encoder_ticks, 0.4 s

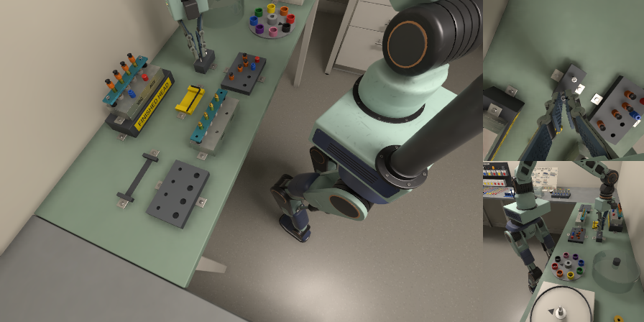R joints 19 50 54 95 -46 59 -111, 536 155 932, 1 0 -100, -32 -95 0, 8. Torso joints 376. Camera -26 465 1430, 35 -27 -90, -68 -73 -5
2267,2614,2661,3130,1524,2723,781,8,376

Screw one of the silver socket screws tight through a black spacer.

2291,2549,2717,3114,1586,2796,734,0,376
